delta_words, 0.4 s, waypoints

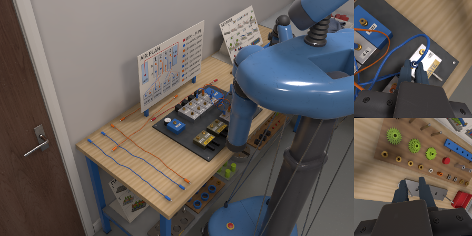R 600 1039 1842, -3 94 35, 12 -34 93, 24. L 360 1164 1510, 10 84 54, 98 0 -19, 11. Base. Camera 1279, 1 66 75, 100 -2 0

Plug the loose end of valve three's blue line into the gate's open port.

R right 0 L down 23 near 2 close 11 B500500500
